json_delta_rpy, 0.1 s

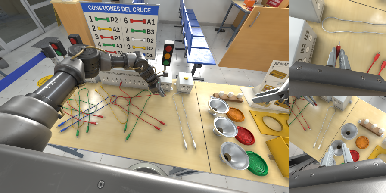R 442 -374 297, 30 30 -91, 71 -71 0, 26. L 599 -31 67, 0 -54 -84, -100 1 0, 12. Base. Camera 125 12 618, 62 10 -78, 16 -99 0

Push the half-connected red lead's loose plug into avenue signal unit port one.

{"left": {"position": {"x": 0.0, "y": 2.1, "z": 3.5}, "rotation": {"roll": 0.0, "pitch": -0.1, "yaw": 8.3}, "grip": 0.00}}
